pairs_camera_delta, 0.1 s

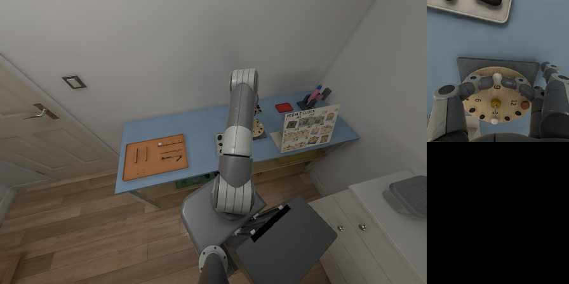R 242 -114 1134, 1 57 82, -23 -80 55, 13, tips 0 -20 157, 30 95 177, 0 16 161, -30 95 176. Base. Head -34 57. Camera 940, 0 -55 -84

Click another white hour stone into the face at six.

position x=-1 y=+2 z=+2 rotation rx=-0.1 ry=+0.0 rz=+0.1 grip=-13 thumb thumb_x=+0 thumb_y=+4 thumb_z=-2 index index_x=+0 index_y=+0 index_z=+0 middle middle_x=+0 middle_y=-11 middle_z=-6 ring ring_x=+0 ring_y=+0 ring_z=+0 | base forward=+0 left=+0 turn_left=+0.0 | head pan=+0.1 tilt=+0.0
